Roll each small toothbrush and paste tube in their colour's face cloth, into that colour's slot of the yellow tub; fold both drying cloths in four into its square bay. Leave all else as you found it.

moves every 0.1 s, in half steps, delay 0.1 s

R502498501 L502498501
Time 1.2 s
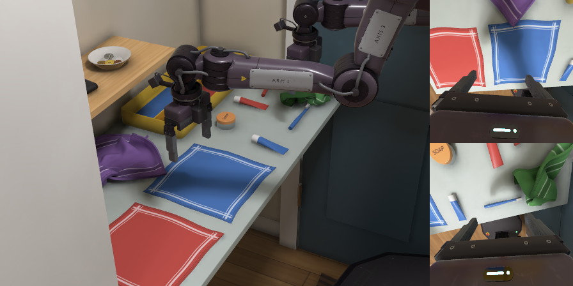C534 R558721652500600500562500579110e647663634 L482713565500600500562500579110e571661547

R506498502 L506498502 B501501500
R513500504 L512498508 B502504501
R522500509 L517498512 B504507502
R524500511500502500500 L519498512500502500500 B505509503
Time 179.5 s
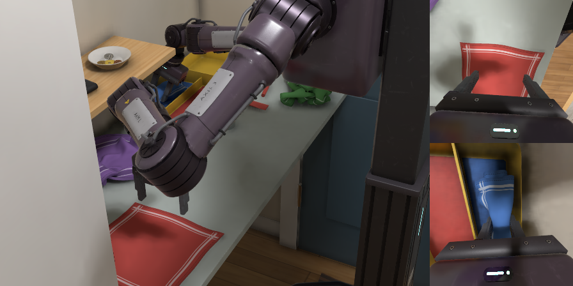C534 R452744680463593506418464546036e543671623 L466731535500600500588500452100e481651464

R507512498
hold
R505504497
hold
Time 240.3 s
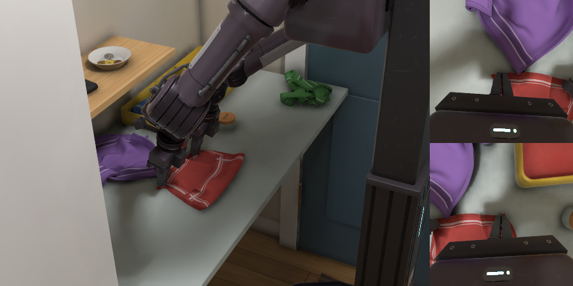C534 R481749614477597513549500587002e573659629 L461749580477597512548500587002e483647501

hold
hold
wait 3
R503492499503500505500 L503492499503500505500
R505482497505500510500 L505482497507500511500
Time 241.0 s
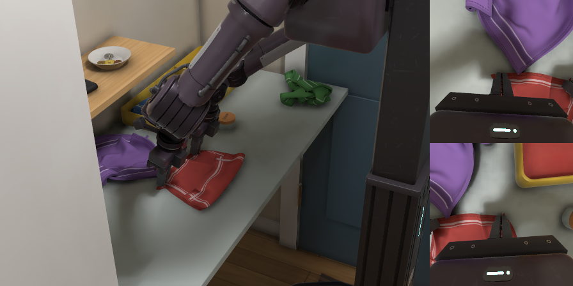C534 R482749614476596514549500587002e574659629 L461749580476596513548500587002e483647500

R508470496508500515500 L510470495509500513500
R515462492509500518500 L515462492509502518500
R521460488511500518500e521484542 L520460489511502520500
R525464487511500518500 L523462486511500518500
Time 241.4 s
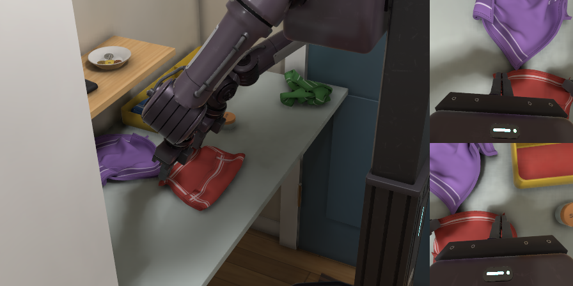C534 R484741612465591520549500587002e579656637 L464741579464591520549500587002e481644492

R528468485509500518500 L528468484511500518500
R533470483509500518500 L533472481511500518500
R538474480511500518500 L539474476511500518500e478476495
R540480479511500520500 L543478476511500520500e475478513
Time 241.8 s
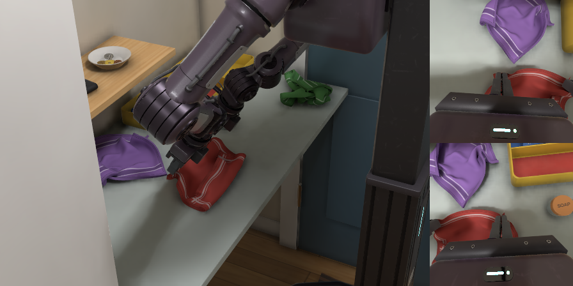C534 R491735608453584527549500587002e580652645 L471735575453584527549499587002e477639487

R543486478511500520500 L543484476511500520500e478486531
R544488478511500518500 L546488474509498518500
R544494478511500518500 L544494474509498518500e496510560
R545500476511500518500 L544500474511500520500e513526567
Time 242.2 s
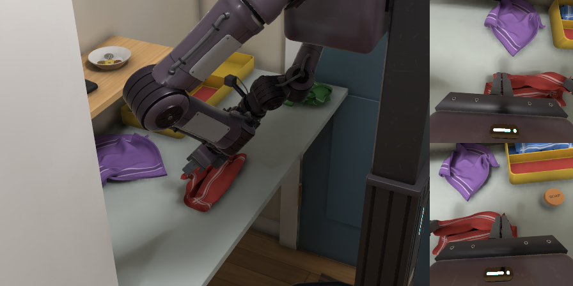C534 R501733604441574533548500587002e575651646 L481732569442575533549500587002e474638496

R544504478511500518500 L542504473511500520500e532540564
R542508479511502518500e502528453 L541508475511500520500e549548553
R530508484508502515500e516526455 L533510483510500516500e553548525
R523508488507500513500e519520466 L526508491507498511500e553542491
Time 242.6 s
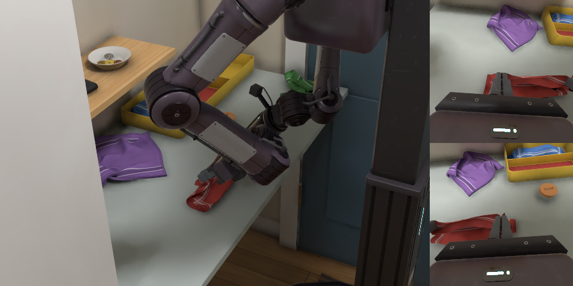C534 R509734599433564538549500587002e575656637 L489734564433564538550500587002e482647506

R517510493505500510500e517516472 L531510501506498506500e570546444
R516510490506500508500e520514470 L523510494506500508500e592546405
R520516489507500513500e525518460 L511514478505500516500e591536421
R523522486509500518500e532520445 L514522475509500519500e581528467
